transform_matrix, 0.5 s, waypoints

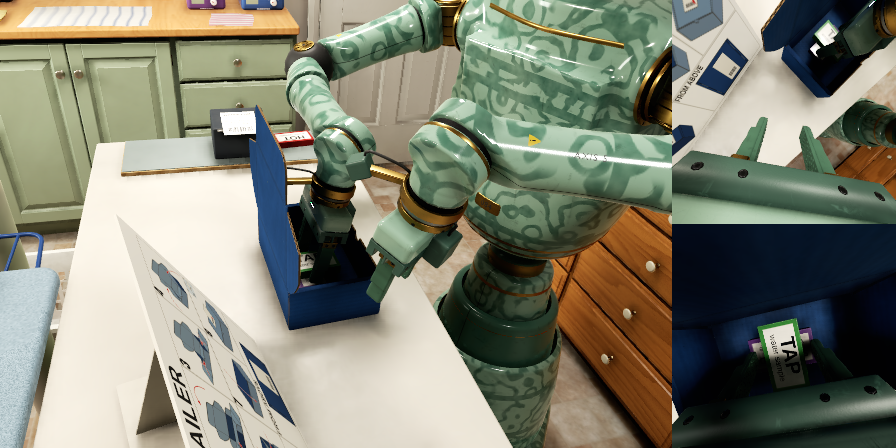R 514 -55 36, 22 -6 -97, -28 -96 0, 73. L 547 173 178, 2 -28 -96, -96 -27 5, 46. Base. Camera 911 540 606, -49 -66 -57, -82 57 6
right matrix: 0.934 -0.283 0.219 0.514 -0.276 -0.959 -0.063 -0.055 0.228 -0.002 -0.974 0.036; gripper: 0.073
left matrix: 0.269 -0.963 0.025 0.547 -0.923 -0.266 -0.277 0.173 0.273 0.052 -0.961 0.178; gripper: 0.046
base: 0.000 0.000 0.000

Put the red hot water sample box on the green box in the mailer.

right matrix: 0.938 -0.274 0.214 0.506 -0.268 -0.962 -0.059 -0.073 0.222 -0.002 -0.975 0.106
left matrix: 0.408 -0.911 0.063 0.523 -0.870 -0.409 -0.275 0.204 0.276 0.057 -0.959 0.179
